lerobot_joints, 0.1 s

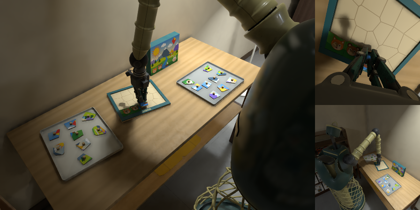R joints 126 17 -5 114 -27 -12 45, 626 -371 60, 0 0 -100, -58 -82 0, 11. Torso joints 703. Base. Camera 307 462 859, 19 -69 -69, -96 -27 0
{"j1.pos": 126.1, "j2.pos": 16.8, "j3.pos": -5.4, "j4.pos": 113.8, "j5.pos": -27.2, "j6.pos": -11.9, "j7.pos": 45.2, "grip.pos": 10, "t1.pos": 703.2, "forward.pos": 0.0, "left.pos": 0.0, "turn_left.pos": 0.0}

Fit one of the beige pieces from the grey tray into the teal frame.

{"j1.pos": 125.1, "j2.pos": 16.8, "j3.pos": -5.3, "j4.pos": 113.3, "j5.pos": -27.3, "j6.pos": -11.6, "j7.pos": 45.0, "grip.pos": 0, "t1.pos": 703.2, "forward.pos": 0.2, "left.pos": 0.0, "turn_left.pos": 0.0}
